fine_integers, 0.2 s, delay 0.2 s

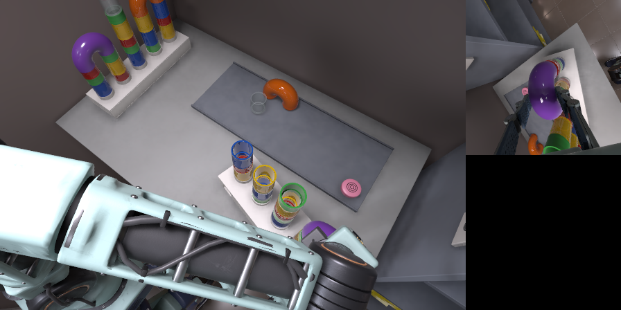R 374 -388 269, 37 -11 -92, -88 27 -39, 54. Base. Camera 223 -290 827, 32 29 -90, 60 -80 -5
37364,-38797,26871,-17043,23080,-4622,5413,0,0,0

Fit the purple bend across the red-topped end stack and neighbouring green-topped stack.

37335,-38805,25650,-17036,23081,-4631,4640,-2,-2,0
